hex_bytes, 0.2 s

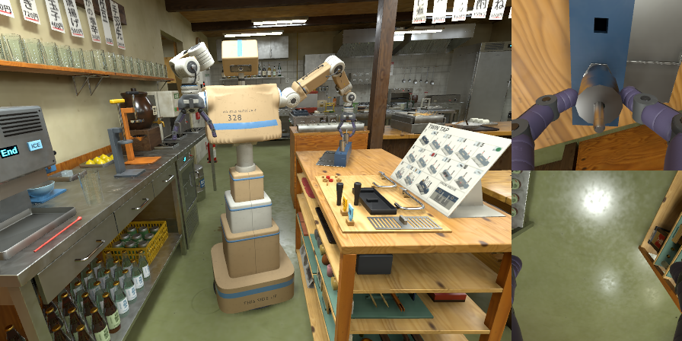R -235 157 966, 0 100 0, 97 0 25, 126, tips 0 -74 146, 0 74 147. L 583 309 1689, 0 100 0, -95 0 32, 35, tips 0 28 146, 0 -23 147. Base. Camera 1296, -1 30 95, 100 4 0

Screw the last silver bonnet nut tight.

800800800800800800000800800800800800800800800800800800800DDF8006EF78C800939755800800800
